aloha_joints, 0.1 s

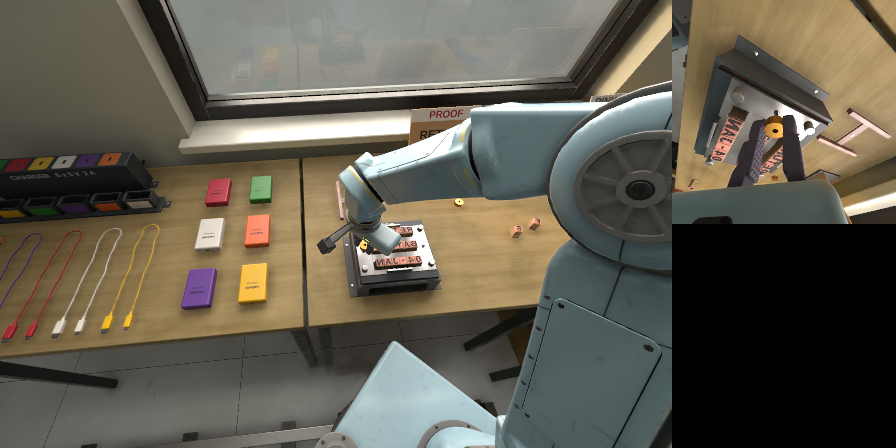R joints -39 26 28 116 -31 48 67, 275 382 104, 2 1 -100, 2 100 1, 20. Torso joints 502. Base. Camera -4 229 628, 45 35 -82, 62 -78 0
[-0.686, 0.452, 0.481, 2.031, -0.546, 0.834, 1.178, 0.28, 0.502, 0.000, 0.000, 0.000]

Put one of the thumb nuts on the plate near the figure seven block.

[-0.692, 0.463, 0.473, 2.038, -0.550, 0.813, 1.193, 0.15, 0.502, 0.000, 0.000, 0.000]
